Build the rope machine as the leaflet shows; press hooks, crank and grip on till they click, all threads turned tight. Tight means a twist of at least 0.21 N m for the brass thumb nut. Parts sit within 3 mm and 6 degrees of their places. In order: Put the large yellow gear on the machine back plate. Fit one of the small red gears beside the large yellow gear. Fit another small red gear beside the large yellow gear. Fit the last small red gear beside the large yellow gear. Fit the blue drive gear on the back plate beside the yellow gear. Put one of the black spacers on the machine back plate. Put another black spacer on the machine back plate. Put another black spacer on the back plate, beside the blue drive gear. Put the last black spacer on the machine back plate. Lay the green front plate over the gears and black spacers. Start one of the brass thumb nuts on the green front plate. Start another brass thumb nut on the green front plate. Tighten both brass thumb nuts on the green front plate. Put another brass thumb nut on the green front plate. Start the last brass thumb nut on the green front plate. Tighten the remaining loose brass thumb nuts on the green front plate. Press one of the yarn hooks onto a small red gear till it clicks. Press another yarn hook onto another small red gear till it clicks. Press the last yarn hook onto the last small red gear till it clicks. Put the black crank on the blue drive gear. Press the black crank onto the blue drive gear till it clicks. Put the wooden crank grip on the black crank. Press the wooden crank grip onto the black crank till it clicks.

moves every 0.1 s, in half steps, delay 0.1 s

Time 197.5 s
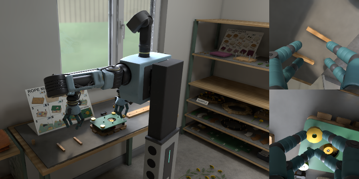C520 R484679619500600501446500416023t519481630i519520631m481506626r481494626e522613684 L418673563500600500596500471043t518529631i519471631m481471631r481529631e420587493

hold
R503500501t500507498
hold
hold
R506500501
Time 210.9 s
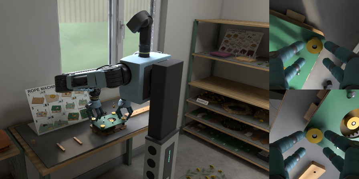C520 R489684621500600501400500502035t518475631i519526631m481525631r481475631e510592683 L439684613500600500403500525035t519526631i519474631m481475631r481525631e412604546

R483498492500364500500 L482498498501364502500
R483498489500364500500 L481498493501364502500
R486498490500390500500 L484498494500390500500
R493500493500434500500 L492500496500434500500
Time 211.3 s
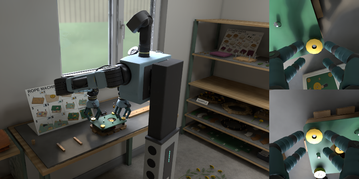C520 R486684619499600500431500428035t518475631i519526631m481525631r481475631e504584678 L436684613500600500416500446035t519526631i519474631m481475631r481525631e413607543

L499500498500472500500
R503500501 L502500499
hold
hold
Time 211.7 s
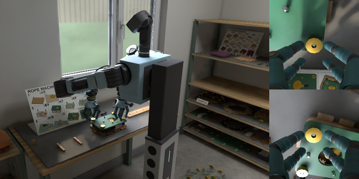C520 R485684619499600500446500416035t518475631i519526631m481525631r481475631e503583678 L435684613500600500428500430035t519526631i519474631m481475631r481525631e413607543

R502498499500504500500t500511500i500488500m500489500r500511500 L502498499500504500500t500489500i500512500m500511500r500489500
R503498501500508500500 L503498501500508500500t500496499i500507498m500507498r500493498
R503500501500510500500t500501500i500497500m500497500r500503500 L503498501500512500500t500497500i500504500m500504500r500497500
R504500502500514500500t500507497i500487495m500490496r500510496 L504500502500516500500t500501500i500500499m500505500r500496500
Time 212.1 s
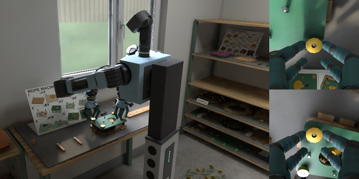C520 R485684619499600500444500417025t518480632i519521632m481517631r481483631e503584678 L435684613500600500426500432027t519521631i519478631m481481631r481519630e413607543

R505500504500532500500t501514494i500476489m500482491r500518491 L507500503500532500500m500503501r500498501
R509500506500556500500t500518492i500471486m500476488r500523488 L509498503500556500500m500504500r500497501
R513500508500592500500t500516493i500473487m500483491r500516491 L516498506500592500500t500498499i500503499r500498499e498484518
R518498510500620500500t500519493i500470486m500486493r500514493 L520498506500620500500t500490497i500515496m500513495r500487495e497478521
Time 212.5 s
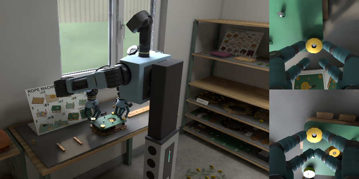C520 R486684620500600500426500433022t518481630i519520631m481506626r481494625e506586680 L436684613500600500412500452028t519522631i519478631m481484631r481517631e413606544

R522498507500638500500r500513494 L524500503500636500500t500483494i500525490m500523489r500478489e498478523
R524498503500642500500 L525498498500642500500t500481492i500528487m500525486r500476487
R525500498500644500500 L523498492500646500500t500482493m500517490r500483491
R524500493500646500500 L521498488500646500500t500481493i500528488m500516491
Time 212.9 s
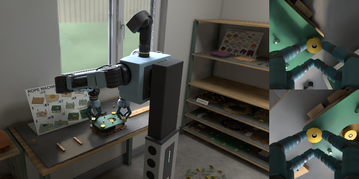C520 R489684621500600500400500509022t518481630i519520631m481505626r481495626e513594685 L440684614500600500405500532022t519519630i519481630m481495627r481506626e412603547

R521500488500646500500 L518498483500646500500i500528487
R519500485500646500500 L516498480500644500500e496476505
R515500483500646500500 L512498478500646500500e494474499
R511500481500646500500 L506500477500646500500e494472499
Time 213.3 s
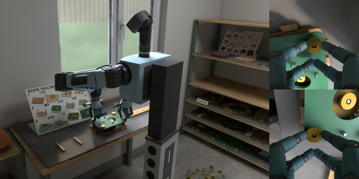C520 R492684619500600500445500583022t518481630i519519631m481505626r481495626e519604686 L443684611500600500465500594022t519519630i519481630m481495627r481506627e412599547

R507500478500646500500 L501498476500646500500
R502500477500644500500e514550486 L496498479500644500500
R497500478500644500500 L491498479498644501500
R491500479500646500500 L486498483499644503500
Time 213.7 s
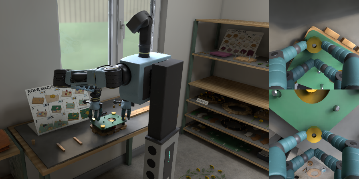C520 R493684615501600500530500596022t518481630i519519631m481505626r481495626e522614683 L442684607500600500551500586022t519519630i519481631m481495627r481506627e411594546

R488500482500646500500 L484498487500646500500
R486500486501646502500 L482498490500646500500e497474495
R482500490501646502500 L479498497500646500500e498476501
R481500496500646500500 L479498502500646500500e500476507
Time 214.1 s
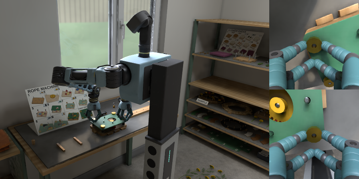C520 R490684612500600500593500537022t518481630i519519631m481505626r481495626e526623679 L439684605500600500599500514022t519519630i519481630m481495627r481506627e410590545

R481500500500646500500 L480498506500646500500
R482500505500644500500 L481498510498646501500
R482500509501644502500 L484498515501644502500
R486500514501646502500 L488498518501644502500
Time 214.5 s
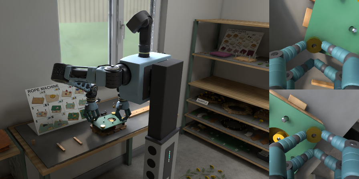C520 R486684613500600499587499451022t518481630i519519631m481505626r481495626e530630675 L435684606500600500573500432022t519519630i519481630m481495627r481506627e410587547

R489500517500646500500 L493498522500646500500
R493500519500638500500 L497498521498638501500e506492527
R497500514500600500500 L501498516498600501500e505494523
R500500507501556502500 L501498509501556502500e504494509
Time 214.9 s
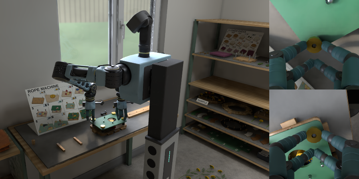C520 R484684616500600499520499402022t518481630i519519631m481505626r481495626e536636671 L434684609500600500497500400022t519519630i519481630m481495627r481506627e411586551

R502500503501522502500
L501498502500506500500
hold
R502500499
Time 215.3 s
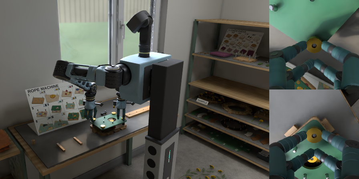C520 R484684617500600500504500400022t518481630i519519631m481505626r481495626e537637671 L434684610500600500481500402022t519519630i519481630m481495627r481506627e411586551

L502498499500500500500
hold
Rt500514495i500477491m500490495r500510495 Lt500486495i500522491m500513493r500488494
R502500499500496500500t500505499i500492498m500496499r500504499 L502498499500496500500t500495499i500508498m500504498r500496498
R503500498500488500500t500499500i500501500m500501500r500499500 L502498499500488500500t500501500i500499500m500499500r500501500
R503500493500470500500t500497500i500503500m500503500r500497500 L501500494500470500500t500503500i500497500m500497500r500503500
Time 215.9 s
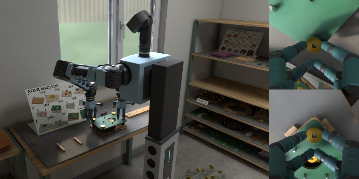C520 R484684617500600500505500400023t518481631i519520631m481506627r481494627e537637671 L434684610500600500482500402023t519520631i519480631m481494627r481506627e411586551

R503500491500448500500t500495500i500504500m500505500r500495500 L502500492500446500500t500505500i500495500m500495500r500505500
R507500488500414500500t500493500i500506499m500512502r500487502 L506500487500414500500t500507500i500493500m500486502r500513502
R512498485500388500500t501494500i500504499m500514503r500486503 L510498482500388500500t500505500i500496500m500485503r500514503
R514498486500372500500t501499500i500501499m500513503r500487503e467462526 L511498481500372500500t500501500m500487503r500512503
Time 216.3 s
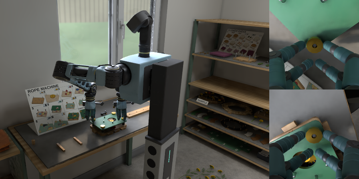C520 R485684615500600500542500409035t518474631i519525631m481514628r481486628e534634673 L434684609500600500519500402035t519526631i519475631m481486628r481514628e411587549

R517498486500366500500i500499500 L514498481500366500500m500492502r500508502
R518500491500364500500m500505502r500495502 L516500485500364500500m500495501e498508489
R520500494499364498500m500503501 L518500488501364502500r500503501e498510489
R521500498499364498500r500498501 L519500492501364502500e499510496
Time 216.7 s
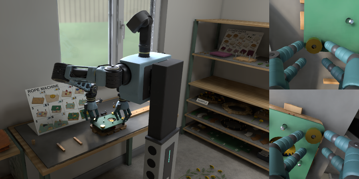C520 R487684613500600500595500468035t519474631i519525631m481524631r481476630e528627678 L436684606500600500585500447036t519526631i519474631m481476631r481524631e410588547

R522498500500364500500 L519498497500364500500
R519498504500364500500 L520500501502364499500
R517498508500364500500 L521500503502364499500
R515500512499364498500 L519500507501364502500
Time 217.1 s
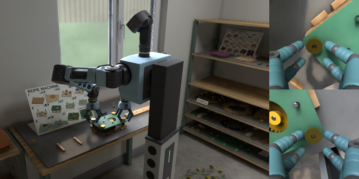C520 R491684613500600500587500549034t519474631i519525631m481525631r481475631e524619681 L439684605500600500596500527036t519526631i519474631m481475631r481525631e410591546

R514500514500364500500 L517500511500362500500
R511498517500364500500 L514498514500362500500e505520511
R507498517500364500500 L511498517500364500500
R502498518500364500500 L507500517500364500500
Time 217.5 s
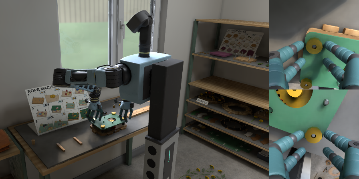C520 R493684616500600500522500598034t519474631i519525631m481525631r481475631e521611684 L442684607500600500544500590036t519526631i519474631m481475631r481525631e411595547

R497500517502364499500e474446508 L502500518501364502500
R494500516502364499500e468442502 L499500517501364502500
R490498514502364499500 L494498516501364502500
R489498512499364498500 L490498514502364499500
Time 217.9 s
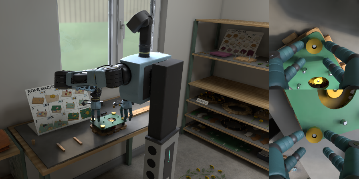C520 R492684619500600501442499582034t519474631i519525631m481525631r481475631e516601685 L442684611500600500463500593036t519526631i519474631m481475631r481525631e412600548

R485498510499364498500 L489498512502364499500
R484500505500364500500 L487500509500364500500e503516498
R482500502500364500500 L484500505500364500500
R482498498500364500500 L482500502501364502500
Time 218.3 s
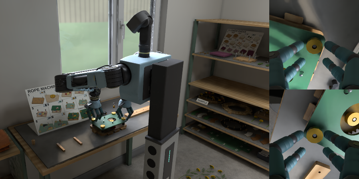C520 R489684621500600500401500512034t519474631i519525631m481525631r481475631e511592683 L440684613500600500406500535036t519526631i519474631m481475631r481525631e412603547

R482498495500364500500 L482500498501364502500
R482498490500364500500 L482498495501364502500
R483498489500372500500 L483498492500370500500e502514484
R490498492500410500500 L487500494500410500500
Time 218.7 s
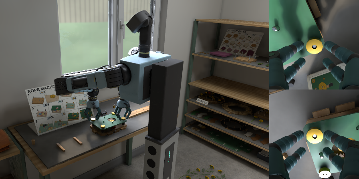C520 R486684620499600500424500435034t519474631i519525631m481525631r481475631e504585679 L436684613500600500411500454036t519526631i519474631m481475631r481525631e413606544

R495500496 L495500496500454500500
hold
L503498501
hold
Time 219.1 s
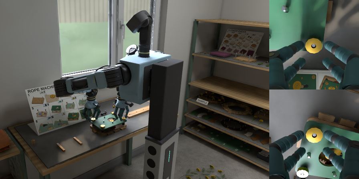C520 R485684619500600500447500415034t519474631i519525631m481525631r481475631e503583677 L435684612500600500429500430036t519526631i519474631m481475631r481525631e413607543

hold
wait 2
R501498497
hold
hold
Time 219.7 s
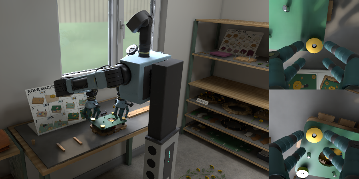C520 R485684619500600500446500416034t519474631i519525631m481525631r481475631e502583677 L435684613500600500428500430036t519526631i519474631m481475631r481525631e413607543

hold
R503500501500502500500t500505500i500495500m500495500r500506500 L502498499500504500500t500495500i500506500m500505500r500494500
R503500501500506500500i500496500m500496500r500504500 L503498501500508500500t500488500i500512500m500511500r500489500
R503500501500510500500t500505499i500491498m500491498r500509498 L503498501500510500500t500494500i500506500m500505500r500495500
R503498501501516502500t500512496i500481494m500481494r500519493 L503500501500514500500t500495499i500508498m500508498r500491498
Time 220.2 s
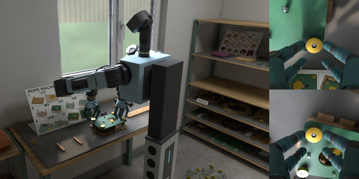C520 R485684619500600500444500417028t519478631i519522631m481522631r481479631e503583678 L435684613500600500426500432024t519520631i519479631m481481631r481519631e413607543

R505498504501532502500t500518493i500472488m500473488r500527488 L507500503500532500500t500489495i500518493m500516493r500484493
R509498506500556500500t500518493 L511500505500558500500t500483492i500527487m500525488r500475487
R515498509500592500500t500519493i500472488m500485493r500515493 L516500506500592500500t500483492i500527486
R518498510500620500500t500519493i500472487 L520498506500620500500t500481492i500530486m500515492r500485492
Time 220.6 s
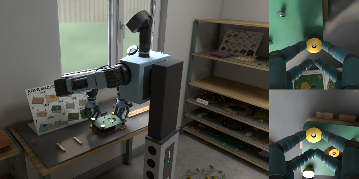C520 R485684620499600500426500433022t519480630i519519630m481506625r481495625e505586680 L436684613500600500412500452022t519519630i519481631m481494626r481505626e413606545

R523498506500638500500 L523498502500636500500t500481493m500514493e498478518
R526500502500642500500 L524498496500644500500i500529487e497476517
R525500498500644500500 L523498492500646500500e496476512
R524500493500646500500 L523498487500646500500e497478509
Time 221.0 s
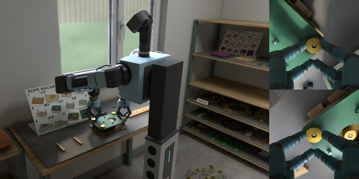C520 R489684621500600501400500508022t519481630i519519631m481506626r481495626e512594684 L440684614500600500405500532021t519518630i519481631m481494626r481505626e412602547

R521500488500646500500 L518498483500644500500
R519500485500646500500 L516498480500644500500
R516500480500646500500 L509500477500644500500
R512500478500646500500 L506500477500646500500
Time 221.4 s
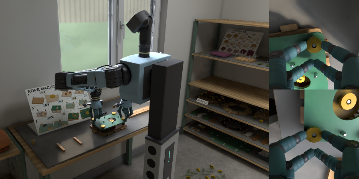C520 R492684619500600501444500583022t519481630i519519631m481506626r481495626e518604685 L443684611500600500465500594021t519519630i519481631m481494626r481505626e412599547

R506500477500644500500 L499498477500646500500e495472496
R502500477501644502500 L495498477500646500500
R496500479501646502500 L491498479500646500500
R491500479501646502500e515550483 L486498483501644502500
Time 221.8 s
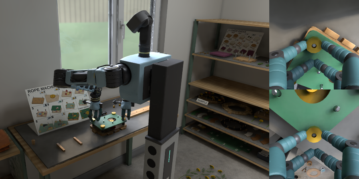C520 R493684615501600501529499596022t519481630i519519631m481506626r481495626e522614683 L442684607500600500551500586021t519518630i519481631m481494626r481505626e411594546

R486500483499646503500 L484500487501644502500
R484500487499644503500 L480500492500644500500
R482500490498644501500 L479498497498646501500e500476507
R480500494500646500500 L478498500498646501500e500478507
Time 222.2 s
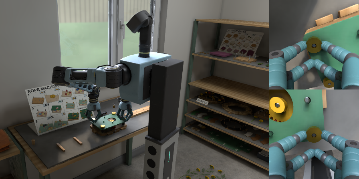C520 R490684612500600500593500538022t519481630i519519631m481506626r481495626e525623679 L439684605500600500599500515021t519518630i519481631m481494626r481505626e410590545

R478500500500646500500 L480498506500646500500e502476513
R482500505501646502500 L481500510500646500500
R482500509501646502500 L484500515500646500500
R486500514501644502500 L488498518501646502500
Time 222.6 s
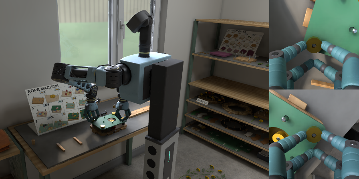C520 R486684613500600500587499451022t519481630i519519631m481506626r481495626e530630675 L435685606500600500574500432021t519518630i519481631m481494626r481505626e410587548

R489500517501644502500 L494498520501646502500
R493500519501638502500 L497498521500638500500
R497500514501600502500 L501498516498600501500
R501500509500556500500 L501498509500556500500
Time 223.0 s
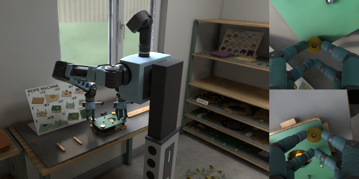C520 R484685616500600500521500402022t519481630i519519631m481506626r481495626e536636671 L434685609500600500497500400021t519519630i519481631m481494626r481505626e411586551

hold
R501500502500506500500 L503500501500506500500
Li501529485
hold
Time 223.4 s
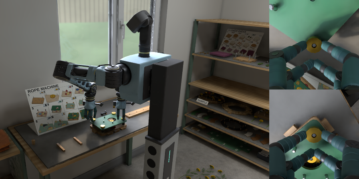C520 R484685616500600500505500400022t519481630i519519631m481506626r481495626e537637671 L434685610500600500481500402021t519519630i519481631m481494626r481505626e411586551

hold
R502500499501496502500t500509498i500485495m500493497r500507497 L502498499500496500500t500490497i500516494m500507496r500493496
R503500498501488502500t500499500i500499500m500500501r500500501 L502498499500490500500t500499500i500500501m500499500r500499500
R504500495500470500500t500498500i500502500m500502500r500498500 L501498494500470500500t500502500i500498500m500498500r500502500
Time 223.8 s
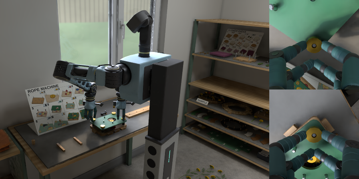C520 R484684616500600500507500400024t519480631i519520631m481506627r481494627e537637671 L434684610500600500483500401023t519519631i519480631m481494627r481506626e411586551

R504500492500448500500t500496500i500504500m500504500r500496500 L502500492500446500500t500504500i500496500m500496500r500504500
R507500488500416500500t500495500i500505500m500511501r500489501 L506500487500414500500t500506500i500494500m500489502r500512502e497500492
R512498485500388500500t500494501i500505500m500514503r500486503e467468522 L508500483500388500500t500507500i500494499m500487503r500514503
R516498485500372500500t500498500i500502500m500513503r500487503 L511498481501372502500t500504500i500497500m500487504r500514504
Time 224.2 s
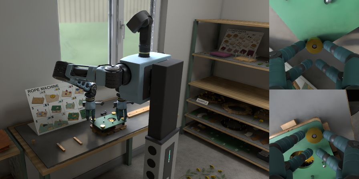C520 R485685615500600500550500414034t519475631i519525631m481515628r481485628e533634673 L434685608500600500529500404035t519526631i519475631m481485628r481515628e411586550

R517498486500366500500m500509502r500490502 L514498481500366500500t499500500m500491503r500510503
R518500488500364500500t500501500m500506502r500494502 L516500485500364500500m500494502
R519500492500364500500r500496501 L517500489500364500500t500498500
R519498497500364500500 L519500492500364500500r500502500
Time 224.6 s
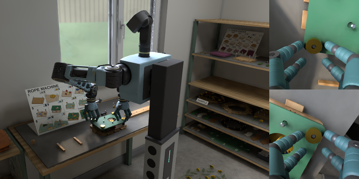C520 R488685612500600500598500479035t519474631i519526631m481524631r481476631e528627677 L436685606500600500590500456036t518526631i519474631m481476631r481524631e410588547

R520498501501364497500 L521498496500364500500
R520498506501364497500 L522498500500364500500m500499500e501518497
R518500510500364500500 L519500504501364502500e501516502
R515500512500364500500 L519500507501364502500e502520503
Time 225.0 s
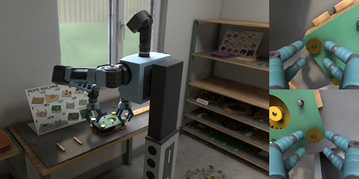C520 R491684613500600500581500558035t519474631i519526631m481525631r481475631e524619681 L440684605500600500593500537035t519525631i519474631m481475631r481525631e410591546

R514500514500364500500 L517500511500362500500e502520503
R511498517500364500500 L514498514502362499500e504522507
R507498517501366497500 L511500517500364500500e504524507
R500498519501366497500 L507500517500364500500e506524508
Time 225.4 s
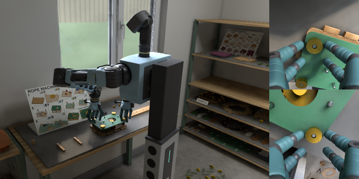C520 R493685616500600501511499599035t519474631i519526631m481525631r481475631e521611684 L442684608500600500534500594035t519525631i519474631m481475631r481525631e411595547

R497500517500364500500 L502500518500364500500e506522508
R494500516500364500500 L499498517501364502500
R492498513500364500500 L494498516501364502500
R489498512502364499500 L493498514501364502500
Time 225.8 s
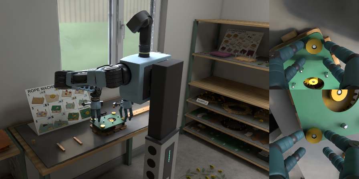C520 R492685619499600501434499575035t519474631i519526631m481525631r481475631e517602685 L442684611500600500454500589035t519525631i519474631m481475631r481525631e412599548

R485498510502364499500e467444493 L488500510500364500500
R483500507500364500500e462442486 L487500509502364499500
R482500502499364498500e463446484 L483500507502364499500
R482498498501364497500 L482500502501364502500
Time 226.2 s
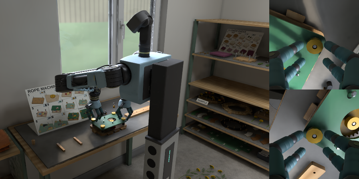C520 R489685621499600500400499502035t519474631i519526631m481525631r481475631e510592683 L439684613500600500403500525035t519525631i519474631m481475631r481525631e412603546

R481498493502364499500 L482498498500364500500
R482498490500364500500 L482498495500364500500e501514483
R485500488500372500500 L483500492500372500500e500512486
R490498492500410500500 L488500493500410500500
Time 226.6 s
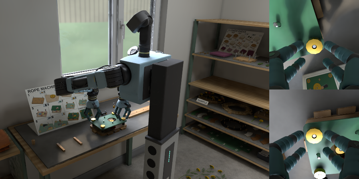C520 R485685620499600500431500428035t519474631i519526631m481525631r481475631e504585678 L436684613500600500416500446035t519525631i519474631m481475631r481525631e413606544

L496498498501454502500
L500498500
R502500499
R502500499500500500500 L502500499500500500500
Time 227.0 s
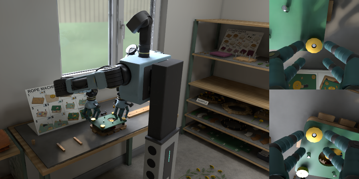C520 R485684619499600500446500416035t519474631i519526631m481525631r481475631e502583677 L435684613499600500429500430035t519525631i519474631m481475631r481525631e413606543

hold
hold
hold
R502500499500504500500t500512500i500488500m500489500r500511500 L503498501500504500500t500489500i500512500m500511500r500489500
R503500501500508500500t500504499i500493499m500492498r500506499 L503498501500508500500t500496499i500508498m500508498r500493499
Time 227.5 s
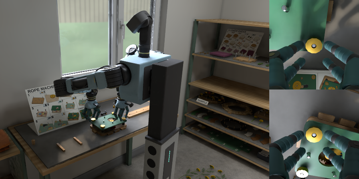C520 R485684619500600500446500416035t519475631i519526631m481525631r481475631e502583677 L435685612500600500428500430035t519525631i519474631m481475631r481525631e413606543

R503500501500510500500t500503500i500496500m500495500r500503500 L504498502500510500500t500497500i500504500m500504500r500497500
R503498501500514500500t500499500i500501500m500495500r500504501 L504500502500516500500m500505500r500496500
R505498504500532500500r500503501 L507498503500534500500t500501500
R509500506500558500500r500504500 L509498503500558500500
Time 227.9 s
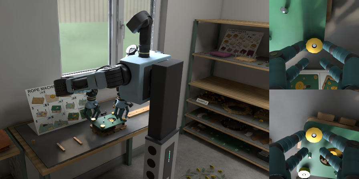C520 R485684619500600500440500420028t519478631i519522631m481517631r481482631e503584678 L435685613500600500423500436026t519521631i519479631m481483631r481518631e413606544

R514500507500592500500t500506499i500492498m500494498r500506498 L515498505500590500500t500496499i500507498m500505498r500496499
R520500508500620500500t500513496i500480493m500484493r500517493 L520500506500618500500t500488496i500518493m500514493r500486494
R522500507501636502500t500520492i500471487m500475486r500525487 L523500502500636500500t500482493i500528487m500523487r500477488e499480520
R524500503501642502500t500520491i500471486m500477487r500523487 L525498498500644500500t500481492i500529486m500522488r500477488e498476518
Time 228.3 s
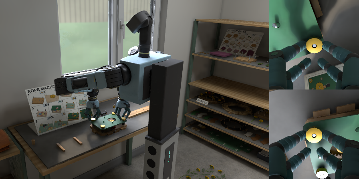C520 R487684621500600500406500466023t519481631i519519631m481507628r481492628e508590682 L438685614500600500401500488023t519520630i519480631m481492628r481509628e413604546

R523500499501644502500i500470486m500482490r500518490 L523498492500646500500t500481493i500529486r500484491e497476514
R523500495500646500500t500519492 L521498488500646500500m500515492e498478511
R521500488500646500500 L518498483500644500500
R519500485500646500500 L514498481500644500500
